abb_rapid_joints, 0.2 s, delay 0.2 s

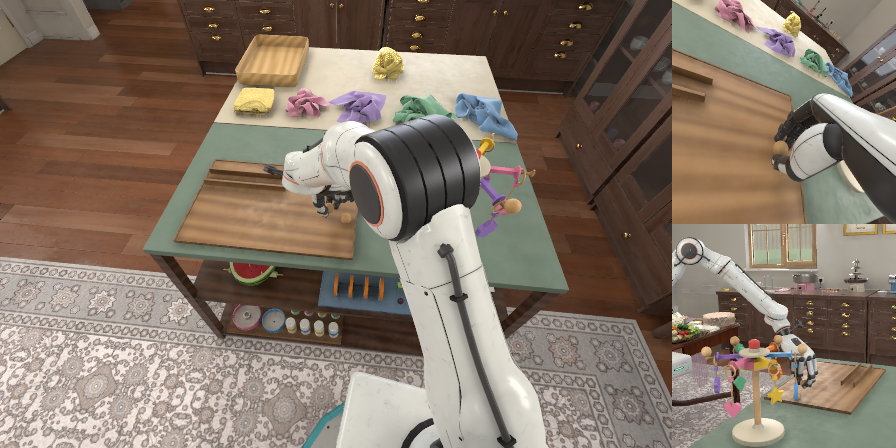R joints -40 39 96 -68 42 90, 632 354 846, 0 1 -100, 96 -27 0, 21, tips 21 45 176, 34 88 178, 8 86 177, -14 60 80, -31 59 73. Torso joints 523. Base. Camera 15 177 1587, 60 15 -79, 25 -97 0
MoveAbsJ [-40.0,38.8,96.2,-67.8,42.0,89.9], vmax, fine, tool0;
g_MoveTo 20.7;
Set_thumb [21.3,45.0,176.2];
Set_index [34.1,88.2,177.8];
Set_middle [8.5,85.8,177.4];
Set_ring [-14.2,59.7,80.2];
Set_little [-31.1,59.2,72.6];
Set_torso [523.0];
Set_base [0.0,0.0,0.0];

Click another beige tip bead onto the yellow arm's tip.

MoveAbsJ [-33.0,31.8,91.8,-48.9,43.0,67.7], vmax, fine, tool0;
g_MoveTo 5.9;
Set_thumb [22.3,56.3,173.3];
Set_index [32.5,81.6,175.8];
Set_middle [8.4,80.2,175.2];
Set_ring [-14.9,60.9,79.7];
Set_little [-30.4,58.8,72.8];
Set_base [0.0,-0.1,0.0];
